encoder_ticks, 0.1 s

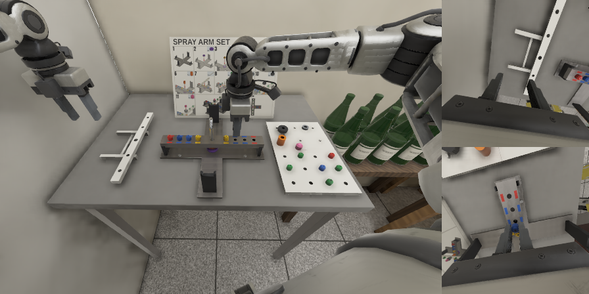R joints 100 45 -104 99 -84 82 -17, 463 -204 88, 0 0 -100, -94 35 0, 15. L joints 100 20 -101 47 102 -91 6, 599 195 148, 0 0 -100, -35 -94 0, 52. Torso joints 459. Base. Head -20 46. Camera 116 -27 418, 65 -24 -72, -34 -94 0
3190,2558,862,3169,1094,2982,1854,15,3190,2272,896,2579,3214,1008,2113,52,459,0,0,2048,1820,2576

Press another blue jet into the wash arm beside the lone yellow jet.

3186,2559,862,3169,1090,2978,1854,0,3190,2272,896,2579,3214,1008,2113,52,459,0,0,2048,1821,2576
